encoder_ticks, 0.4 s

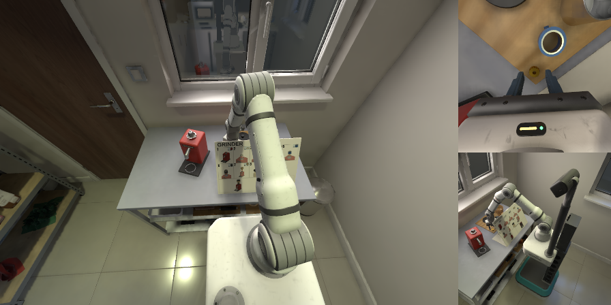R joints -10 50 100 0 30 49, 597 93 843, -1 0 -100, -63 -78 1, 44. Torso joints 575. Base. Camera -1 146 1600, 62 -3 -78, -5 -100 0
1936,2622,3190,2046,2384,2605,44,575,0,0,2048

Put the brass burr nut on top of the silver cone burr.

1934,2641,3184,2046,2371,2607,44,575,0,0,2048
